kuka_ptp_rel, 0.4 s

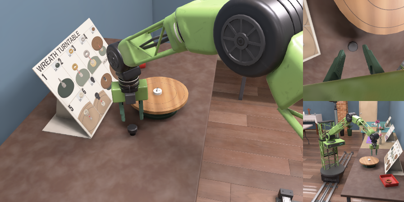R joints -10 54 68 0 58 -147, 1046 176 66, 0 -1 -100, -38 -92 1, 50. Torso joints 568. Base. Camera 339 464 702, 71 -37 -60, -48 -88 -3

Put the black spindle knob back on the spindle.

PTP_REL {A1 -0.40, A2 0.33, A3 0.33, A4 -0.14, A5 -0.44, A6 -0.33}
